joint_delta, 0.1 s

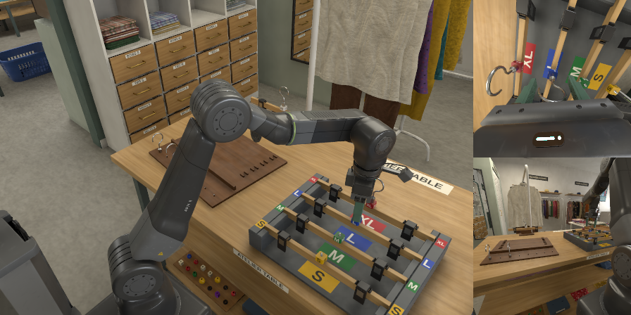R joints 28 41 62 0 78 -134, 546 -333 133, 0 0 -100, -96 -28 0, 64. Torso joints 343. Base. Camera -177 -564 834, 59 54 -59, 65 -76 -5

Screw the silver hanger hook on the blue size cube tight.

R500501498501503240460
